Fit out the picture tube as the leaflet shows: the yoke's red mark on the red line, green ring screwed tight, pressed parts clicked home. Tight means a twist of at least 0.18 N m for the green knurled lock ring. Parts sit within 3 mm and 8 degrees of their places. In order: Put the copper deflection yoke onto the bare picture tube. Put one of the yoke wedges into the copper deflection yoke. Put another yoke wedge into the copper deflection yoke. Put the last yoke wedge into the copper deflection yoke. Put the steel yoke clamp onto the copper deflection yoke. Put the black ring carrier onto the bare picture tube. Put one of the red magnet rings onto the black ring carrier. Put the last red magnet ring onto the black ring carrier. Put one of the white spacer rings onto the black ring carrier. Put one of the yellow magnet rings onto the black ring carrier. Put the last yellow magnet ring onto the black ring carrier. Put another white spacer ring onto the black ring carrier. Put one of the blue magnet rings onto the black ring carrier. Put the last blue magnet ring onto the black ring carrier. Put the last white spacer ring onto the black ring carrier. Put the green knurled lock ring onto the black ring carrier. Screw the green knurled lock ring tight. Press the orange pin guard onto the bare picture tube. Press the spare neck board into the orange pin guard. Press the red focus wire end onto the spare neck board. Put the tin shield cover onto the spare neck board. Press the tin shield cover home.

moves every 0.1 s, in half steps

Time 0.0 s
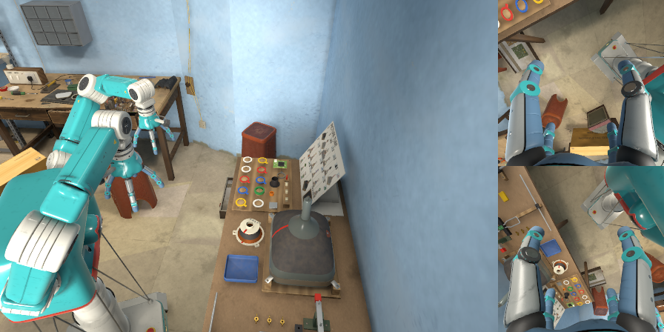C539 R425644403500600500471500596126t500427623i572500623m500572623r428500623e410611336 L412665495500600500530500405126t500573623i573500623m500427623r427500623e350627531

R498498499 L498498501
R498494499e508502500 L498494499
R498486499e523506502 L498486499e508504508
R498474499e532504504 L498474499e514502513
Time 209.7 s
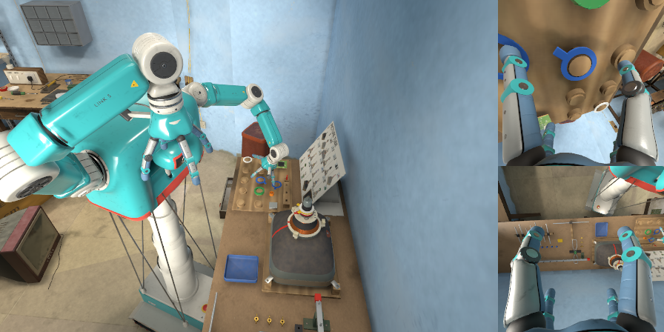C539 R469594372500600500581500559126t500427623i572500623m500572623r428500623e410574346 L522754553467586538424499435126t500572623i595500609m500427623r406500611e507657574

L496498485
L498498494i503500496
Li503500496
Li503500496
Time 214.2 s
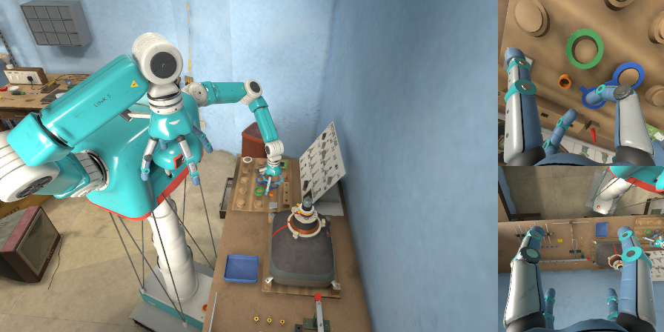C539 R469594372500600500581500559126t500427623i572500623m500572623r428500623e410574346 L533755529499600500406499535023t500520611i593500612m500483611r404500609e505654577

L502536506500498500500t500497499i503500498m500503498r502500502
L501530504t500498501i502500498m500498501r499500499
L499524502
L499520502
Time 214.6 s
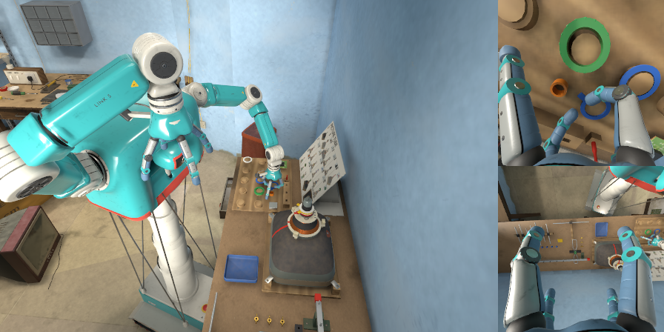C539 R469594372500600500581500559126t500427623i572500623m500572623r428500623e410574346 L534762530499600500406499535019t500517611i595500609m500484610r404500609e505659575

L498518501r499500499
L498514501r498500498
L500506500
L500500500
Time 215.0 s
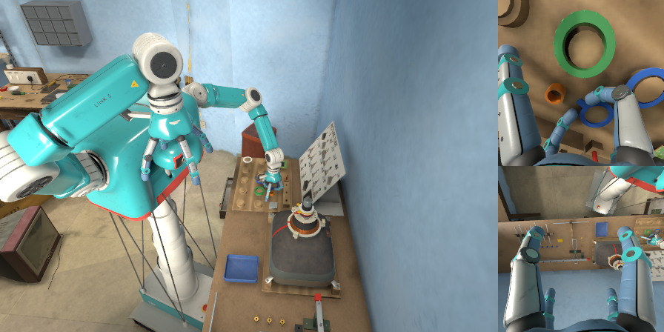C539 R469594372500600500581500559126t500427623i572500623m500572623r428500623e410574346 L534766530499600500406499535020t500517611i596500609m500483611r405500610e505661573

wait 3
L498498501
L498500501
hold
L498500501
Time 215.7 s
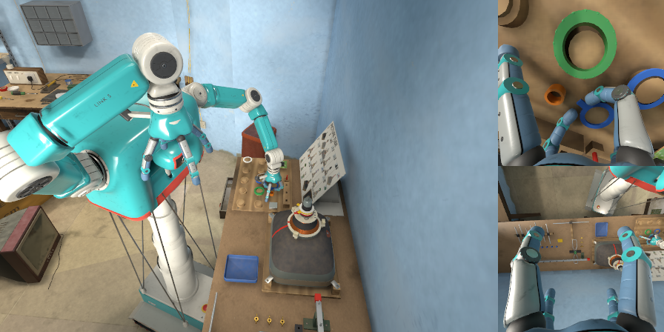C539 R469594372500600500581500559126t500427623i572500623m500572623r428500623e410574346 L533766530499600500406499535020t500517611i596500609m500483611r405500610e505662573

L500500500
L500500500
hold
hold
Lt500495500m500505500r498500498
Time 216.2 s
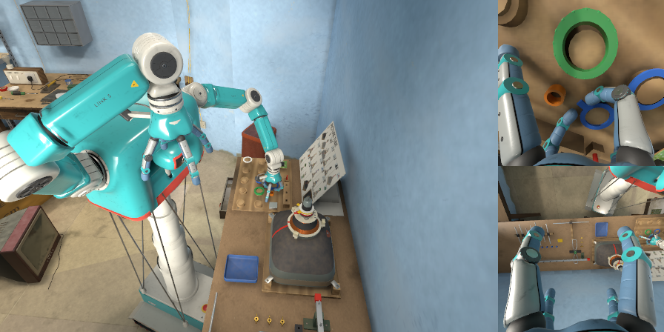C539 R469594372500600500581500559126t500427623i572500623m500572623r428500623e410574346 L534766530499600500406499535020t500517611i596500609m500483611r405500610e505662573

hold
Lt500495500
Lt500495500m500505500
Lt500495500m500505500r498500498
